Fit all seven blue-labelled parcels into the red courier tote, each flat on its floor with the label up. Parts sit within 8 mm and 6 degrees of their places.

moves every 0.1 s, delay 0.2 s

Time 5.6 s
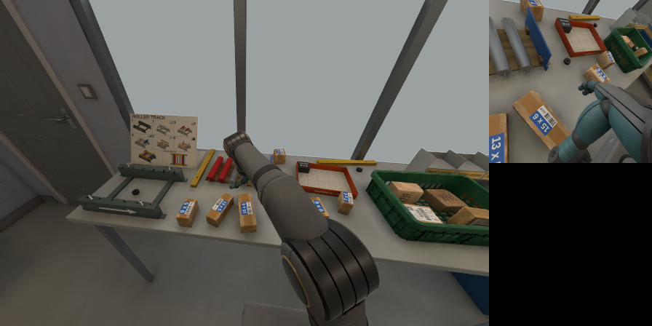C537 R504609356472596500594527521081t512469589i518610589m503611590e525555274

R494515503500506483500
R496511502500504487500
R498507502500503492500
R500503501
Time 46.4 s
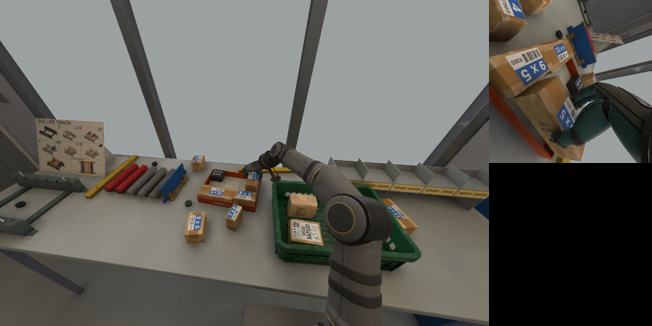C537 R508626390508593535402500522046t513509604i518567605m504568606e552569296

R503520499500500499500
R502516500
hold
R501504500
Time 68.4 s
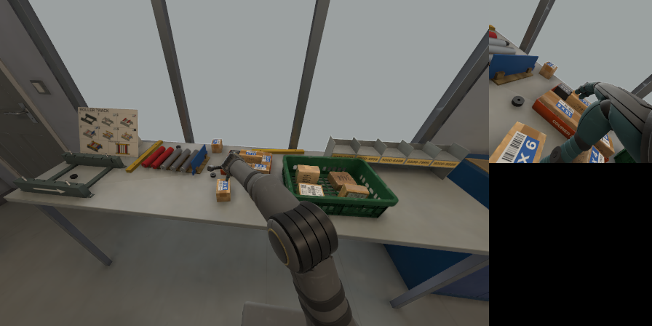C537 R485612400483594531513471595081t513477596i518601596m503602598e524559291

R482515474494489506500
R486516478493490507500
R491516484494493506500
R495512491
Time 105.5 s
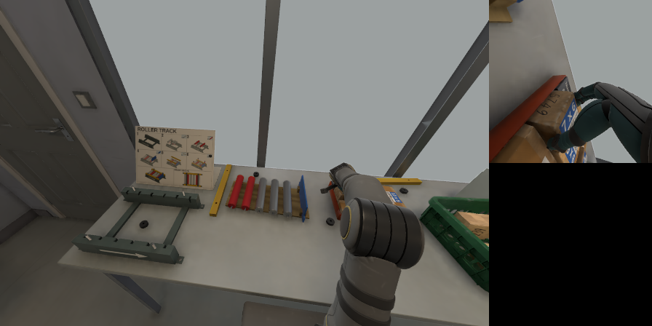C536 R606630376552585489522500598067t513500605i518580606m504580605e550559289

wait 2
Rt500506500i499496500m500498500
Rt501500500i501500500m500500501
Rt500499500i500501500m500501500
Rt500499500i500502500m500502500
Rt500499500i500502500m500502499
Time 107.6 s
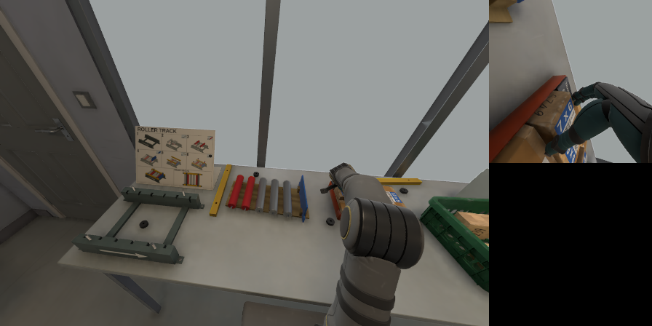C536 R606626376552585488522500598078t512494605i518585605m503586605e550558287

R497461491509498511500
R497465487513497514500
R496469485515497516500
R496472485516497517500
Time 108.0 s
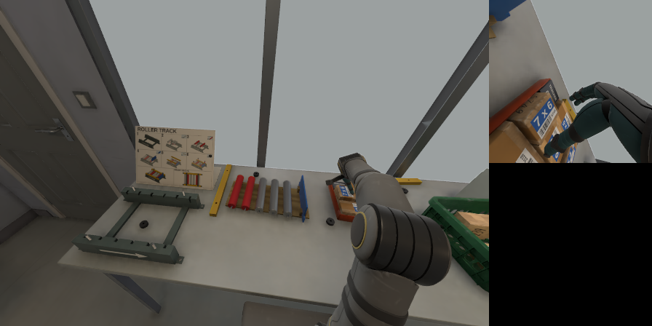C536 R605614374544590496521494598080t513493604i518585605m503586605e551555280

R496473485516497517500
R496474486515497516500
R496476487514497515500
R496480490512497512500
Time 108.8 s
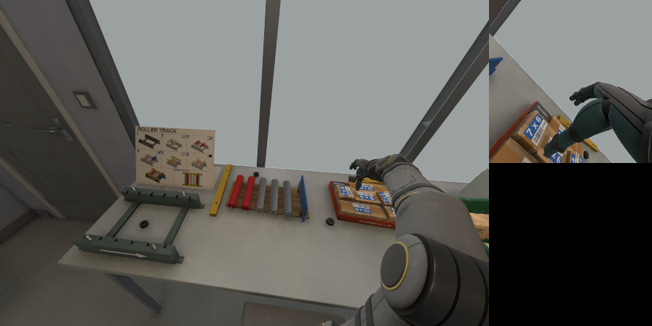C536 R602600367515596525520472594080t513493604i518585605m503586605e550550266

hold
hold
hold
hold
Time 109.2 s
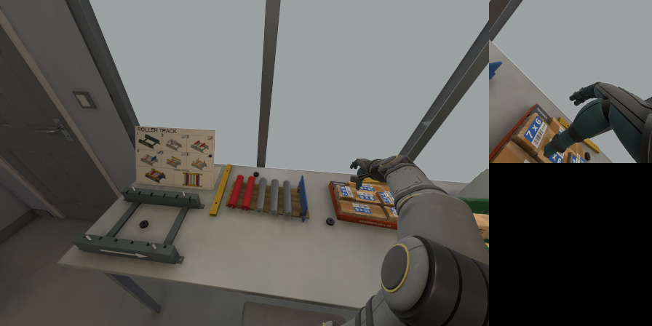C536 R601600367514596526520472594080t513493604i518585605m503586605e550550266

hold
hold
hold
hold
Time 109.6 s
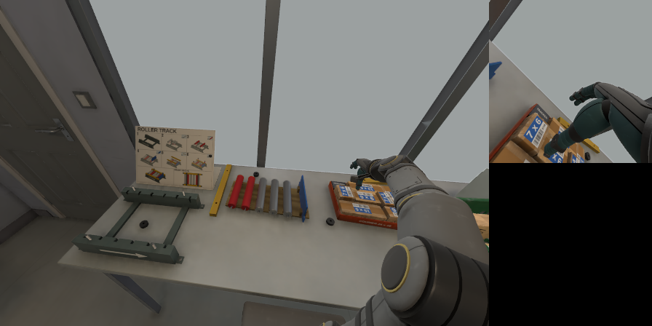C536 R601600367514596526520472594080t513493604i518585605m503586605e550550266

hold
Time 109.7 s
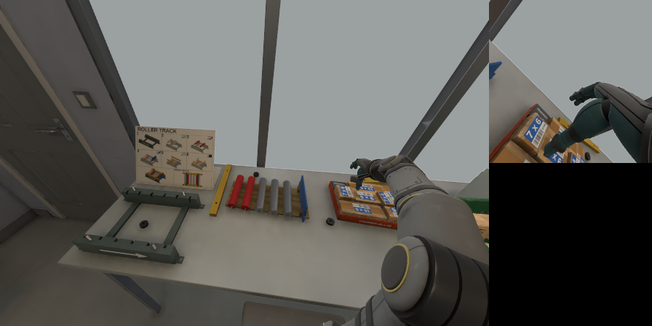C536 R601600367514596526520472594080t513493604i518585605m503586605e550550266

hold
hold
hold
hold
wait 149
done
